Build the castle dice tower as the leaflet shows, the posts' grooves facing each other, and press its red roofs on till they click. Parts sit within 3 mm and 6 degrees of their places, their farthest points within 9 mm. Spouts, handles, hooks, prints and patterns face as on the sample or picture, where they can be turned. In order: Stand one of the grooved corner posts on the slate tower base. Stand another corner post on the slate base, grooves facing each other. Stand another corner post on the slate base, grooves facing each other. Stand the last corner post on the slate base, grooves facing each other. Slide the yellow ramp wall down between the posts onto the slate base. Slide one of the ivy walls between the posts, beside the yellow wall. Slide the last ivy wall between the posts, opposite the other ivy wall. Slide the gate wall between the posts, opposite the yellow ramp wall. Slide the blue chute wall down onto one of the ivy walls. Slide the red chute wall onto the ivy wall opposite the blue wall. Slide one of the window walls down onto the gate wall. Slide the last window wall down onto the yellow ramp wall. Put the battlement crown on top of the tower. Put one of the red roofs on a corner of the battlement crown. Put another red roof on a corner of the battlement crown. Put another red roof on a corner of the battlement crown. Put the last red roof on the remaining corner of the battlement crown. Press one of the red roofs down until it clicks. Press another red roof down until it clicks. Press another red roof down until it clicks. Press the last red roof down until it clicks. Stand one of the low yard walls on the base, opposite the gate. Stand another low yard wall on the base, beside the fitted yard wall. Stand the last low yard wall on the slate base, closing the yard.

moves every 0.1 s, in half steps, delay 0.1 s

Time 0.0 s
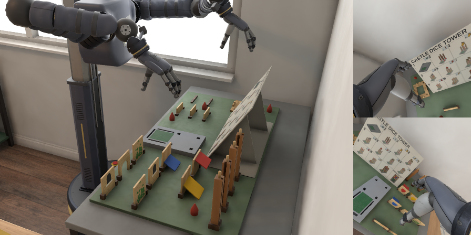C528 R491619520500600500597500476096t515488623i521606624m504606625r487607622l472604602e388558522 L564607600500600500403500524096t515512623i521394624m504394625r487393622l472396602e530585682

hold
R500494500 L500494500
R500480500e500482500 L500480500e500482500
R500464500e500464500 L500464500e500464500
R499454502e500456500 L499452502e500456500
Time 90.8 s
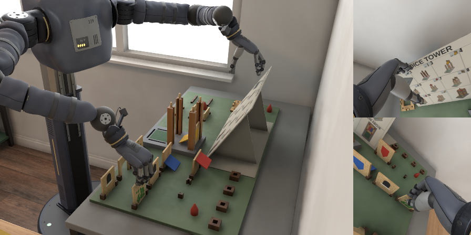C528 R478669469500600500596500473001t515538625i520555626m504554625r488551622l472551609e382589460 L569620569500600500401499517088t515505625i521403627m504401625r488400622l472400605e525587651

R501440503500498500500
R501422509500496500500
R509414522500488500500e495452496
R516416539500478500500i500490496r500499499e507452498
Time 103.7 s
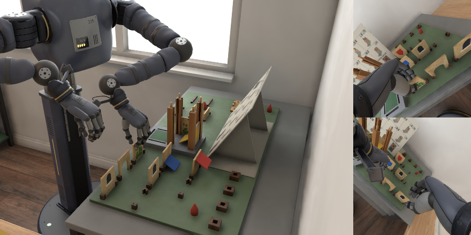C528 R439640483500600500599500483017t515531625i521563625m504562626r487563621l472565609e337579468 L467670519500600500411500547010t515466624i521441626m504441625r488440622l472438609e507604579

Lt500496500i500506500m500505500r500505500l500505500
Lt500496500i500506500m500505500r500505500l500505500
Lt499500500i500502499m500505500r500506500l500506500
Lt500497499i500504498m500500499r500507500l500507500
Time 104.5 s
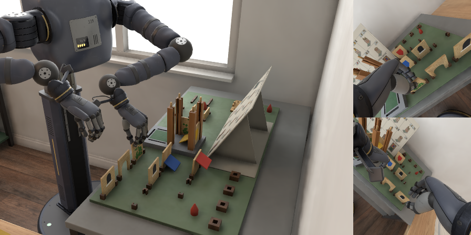C528 R439640483500600500599500483017t515531625i521563625m504562626r487563621l472565609e337579468 L467670519500600500412500547002t515463624i521446626m504447625r487450622l472450609e507604579

Li499510496
Lt501485495
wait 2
L500484500
L500466500
L503446503500504500500e515464501
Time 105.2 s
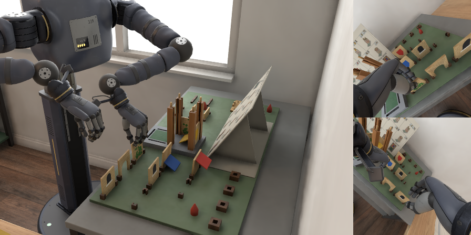C528 R439640483500600500599500483017t515531625i521563625m504562626r487563621l472565609e337579468 L467668519500600500412500547002t515463624i520446626m504447625r488450622l472450609e507602579

L507432504500508500500e521452505
L516424508500518500500e531450521
L524426510500530500500e540444537
L529430514500534500500e543444548
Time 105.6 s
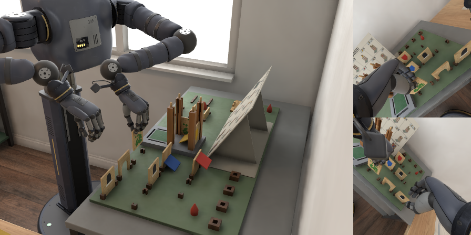C528 R438640483500600500599500483017t515531625i521563625m504562626r487563621l472565609e337579468 L470653520500600500417500556001t515463624i520446626m504447625r488450622l472450609e514591584

L529434514500536500500e542446557
L529438514500536500500e537446559
L529440514498536499500
L529440514500536500500
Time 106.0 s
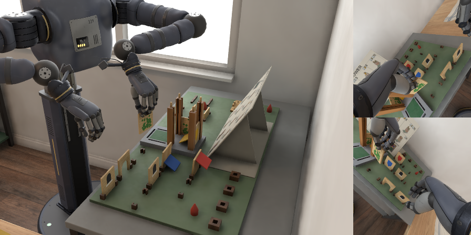C528 R439640483500600500599500483017t515531625i521563625m504562626r487563621l472565609e337580468 L476638523501600499436501576001t515463624i520446626m504447625r488450622l472450609e522579597

L529438514500534500500
L529442514500534500500
L529448514500536500500
L527458514500536500500e515474568
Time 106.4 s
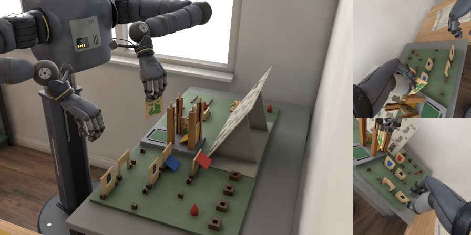C528 R439640483500600500599500483017t515531625i521563625m504562626r487563621l472565609e337579468 L483625526501600499458501591001t515463624i520446626m504447625r488450622l472450609e527572612

L529468514500536500500
L529478514500536500500
L530486512498536499500
L530490512498536499500
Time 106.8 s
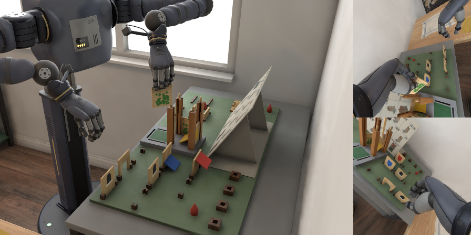C528 R439640483500600500599500483017t515531625i521563625m504562626r487563621l472565609e337579468 L490618530501600498489502599001t515463624i520446626m504447625r488450622l472450609e528570625

L529492514499536502500
R500500500 L529490514499536502500
L529490514498536499500
L529492514498536499500
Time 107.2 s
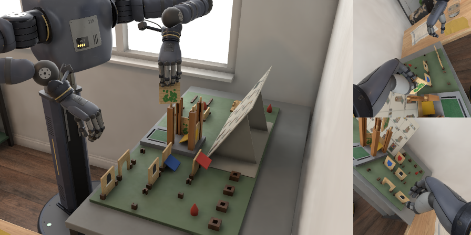C528 R439640483500600500599500483017t515531625i521563625m504562626r487563621l472565609e337579468 L495616533499600497513503599001t515463624i520446626m504447625r488451622l472450609e528572633

L529494514500536500500e499502521
L529494514500536500500e499502515
L529496514500536500500e501516504
L525508513498534499500e501520504
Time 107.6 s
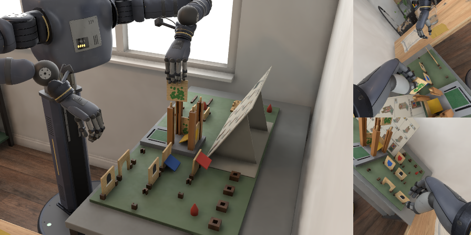C528 R439640483500600500599500483017t515531625i521563625m504562626r487563621l472565609e337579468 L502615536499600497539504592001t515463624i520446626m504447625r488451622l472450609e528574637

L522522510498530499500
L514528507500518500500
L506524502
L500514500
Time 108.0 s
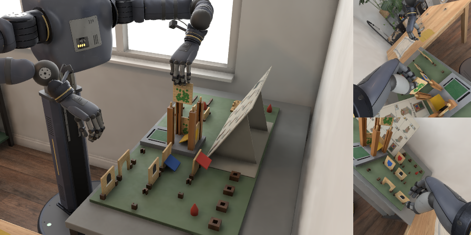C528 R439640483500600500599500483017t515531625i521563625m504562626r487563621l472565609e337579468 L506620538498600496555504584001t515463624i520446626m504447625r488451622l472450609e528578637

hold
hold
L500500500
hold
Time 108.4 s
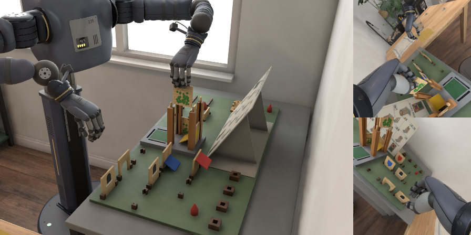C528 R439640483500600500599500483017t515531625i521563625m504562626r487563621l472565609e337579468 L506621538498600496554504584001t515463624i520446626m504447625r488451622l472450609e528578637

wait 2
L496508499503498499500
L495514496505496498500
L498516495505496498500
L497512497504498499500
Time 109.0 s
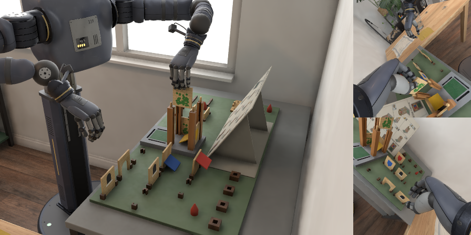C528 R439640483500600500599500483017t515531625i521563625m504562626r487563621l472565609e337579468 L505623537499600499553501585001t515463624i520446626m504447625r488451622l472450609e528578635

L498508499
L500506500
Lt500485495r500502499
L500504500
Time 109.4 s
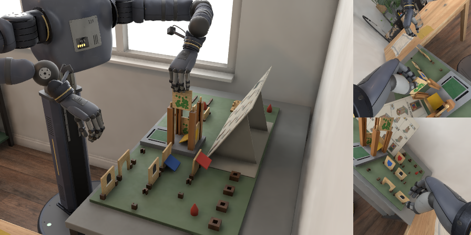C528 R439640483500600500599500483017t515531625i521563625m504562626r487563621l472565609e337579468 L505625537499600500552500585001t515463624i520446626m504447625r488450622l472450609e528579634

L500506500
hold
L499504502
L499504502
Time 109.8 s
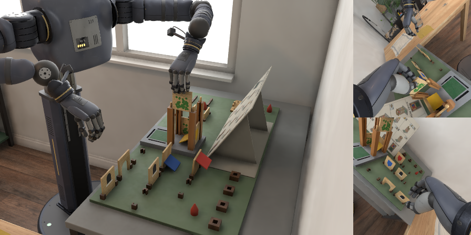C528 R439640483500600500599500483017t515531625i521563625m504562626r487563621l472565609e337579468 L505626537499600500552500585001t515463624i520446626m504447625r487450622l472450609e528579634

hold
hold
hold
L500516500
L500534500
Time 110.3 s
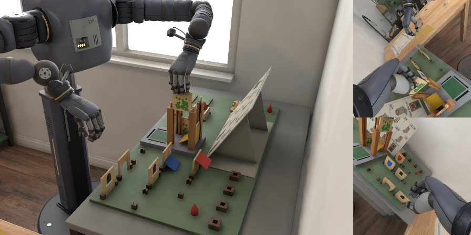C528 R439640483500600500599500483017t515531625i521563625m504562626r487563621l472565609e337579468 L505627537499600500552500585001t515463624i520446626m504447625r487450622l472450609e528580635

L500546500
L500552500
L500556500e499518497
L499556502
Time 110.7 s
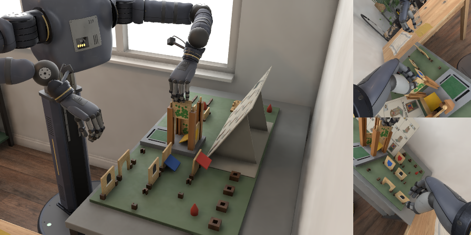C528 R439640483500600500599500483017t515531625i521563625m504562626r487563621l472565609e337579468 L505637537499600501552500585001t515463624i520446626m504447625r487450622l472450609e528584634

L497554501
L498556499500498500500
L500556500
L500556500t499486495i500510497r501503498
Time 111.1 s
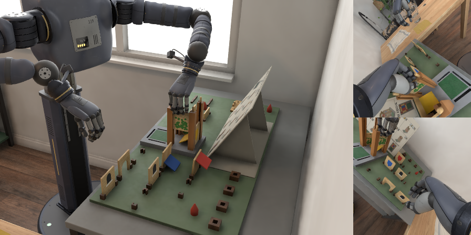C528 R439640483500600500599500483017t515531625i521563625m504562626r487563621l472565609e337579468 L505650537499600501552500586001t515463624i520446626m504447625r487450622l472450609e527590633

L500554500
L499550502e497518497
L499538502e498510493
L500524500t499489496i500507497r500501499
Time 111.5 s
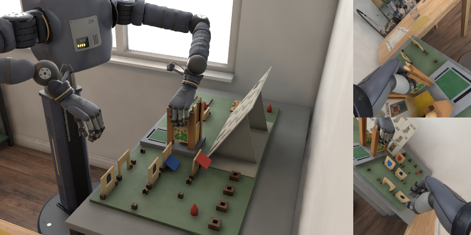C528 R439640483500600500599500483017t515531625i521563625m504562626r487563621l472565609e337579468 L505662537499600501552500586001t515463624i521446627m504447625r488450622l472450609e527594632

L500512500t500496499i500502499m500501500r500501500
Lt500501500i500499500m500499500r500499500l500499500
Lt500502500i499498500m500498500r500498500l500497500
Lt500503500i499497500m500496500r500496500l500496500
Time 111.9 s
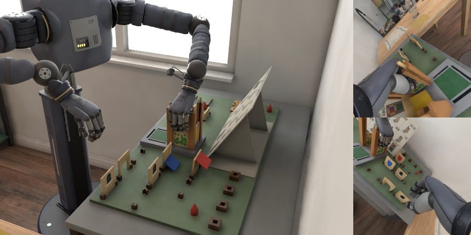C528 R439640483500600500599500483017t515531625i521563625m504562626r487563621l472565609e337579468 L505664537499600501552500586004t516464625i521444627m504446625r488449622l472449609e526595632

Lt500504500i500496500m500495500r500495500l500495500
Lt500505499i500492499m500493500r500489500l500490500
Lt500502500i500495499r500492500l500492500
Lr500494500l500494500
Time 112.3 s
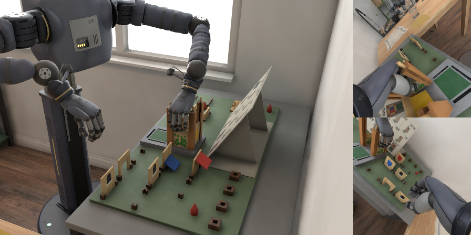C528 R439640483500600500599500483017t515531625i521563625m504562626r487563621l472565609e337579468 L505664537499600501552500586015t515469624i521438626m504440625r488441622l472441609e526595632

Ll500496500
hold
Li500501500
hold
